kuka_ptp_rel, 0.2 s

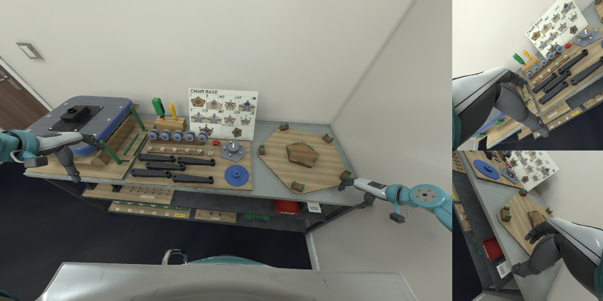R joints -13 62 0 85 89 -41 -44, 373 -497 126, 0 0 -100, 92 40 0, 64, tips 15 7 125, 21 86 126, 4 87 125. L joints -8 54 30 129 58 -88 17, 366 422 349, 0 0 -100, -100 0 0, 96, tips 15 12 123, 21 -106 124, 4 -106 125. Torso joints 444. Base. Head 1 50. Camera 107 2 717, 65 2 -76, 3 -100 0

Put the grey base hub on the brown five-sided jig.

R: PTP_REL {A1 0.19, A2 0.00, A3 -0.16, A4 -0.01, A5 -0.14, A6 -0.03, A7 0.15}
R: GRIP(64.4)
L: PTP_REL {A1 0.08, A2 0.05, A3 -0.14, A4 -0.20, A5 0.00, A6 0.10, A7 -0.07}
SET_base({forward 1.2, left 0.3, turn_left 0.40})
